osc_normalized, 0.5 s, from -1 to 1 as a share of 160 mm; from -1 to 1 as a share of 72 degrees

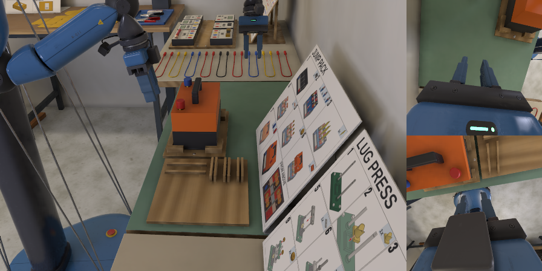R 376 -153 184, 20 -1 -98, -10 -99 -1, 33. L 674 185 159, -4 -40 -91, -99 10 0, 32. Base. Camera 513 -1028 570, -1 86 -51, 100 -1 -4

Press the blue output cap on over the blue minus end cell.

[-0.188, -0.419, 0.007, 0.000, 0.000, 0.000, 0.31, 0.000, 0.000, 0.000, 0.000, 0.000, 0.000, 0.33, 0.000, 0.000, 0.000]
